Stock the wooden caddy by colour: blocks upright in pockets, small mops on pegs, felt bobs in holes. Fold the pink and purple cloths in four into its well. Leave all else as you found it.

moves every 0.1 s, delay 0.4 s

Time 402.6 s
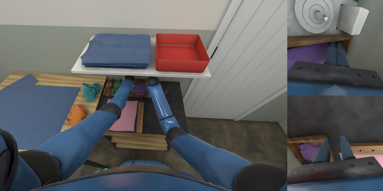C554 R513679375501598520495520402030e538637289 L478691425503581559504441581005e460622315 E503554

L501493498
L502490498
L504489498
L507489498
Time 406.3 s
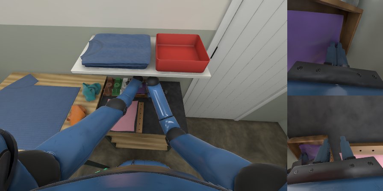C554 R512679375501598520496520402030e538638289 L490692423502581559503441581005e468616317 E503554

L499492497
L499492497
L498493496
L497491494
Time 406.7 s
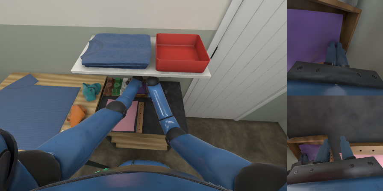C554 R512679375501598520496520402030e538638289 L490690422502581558503442581005e467619315 E503554

L495487490
L494483487
L492483484
L491484483
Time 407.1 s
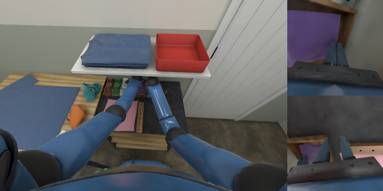C554 R512679375501598520496520402030e538638289 L489687421502581558503442581005e466623312 E503554

L490486483499500500500
L488489483498500500500
L487491482
L486492482498500500500
